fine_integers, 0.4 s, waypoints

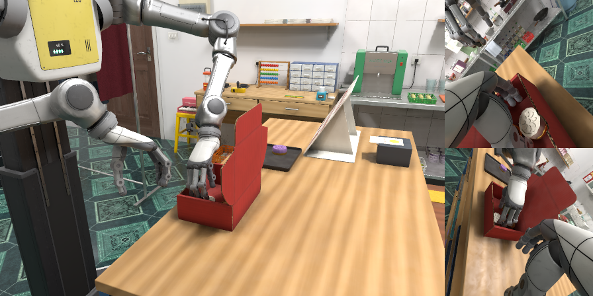R 487 -198 1018, 14 -10 -98, 58 82 0, 71, tips 11 7 134, 25 95 136, 6 94 135, -11 95 131. L 537 13 910, 18 1 -98, 0 100 1, 68, tips 12 -9 134, 25 -93 135, 7 -93 135, -12 -93 131. Base. Camera 943 -759 1366, -38 85 -35, 91 41 -1
48740,-19826,101766,8982,28371,-816,7138,1143,697,13408,2469,9467,13558,624,9442,13532,-1148,9476,13129,53662,1315,91002,-38,29600,90,6787,1179,-895,13369,2459,-9296,13534,678,-9308,13540,-1173,-9286,13135,0,0,0

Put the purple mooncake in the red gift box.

48713,-19870,101771,8982,28365,-819,7151,1133,764,13405,2475,9472,13558,628,9431,13533,-1143,9479,13128,53292,6929,97850,-1276,29589,299,7148,1178,-694,13369,2459,-9496,13533,678,-9508,13540,-1173,-9485,13135,1,6,0
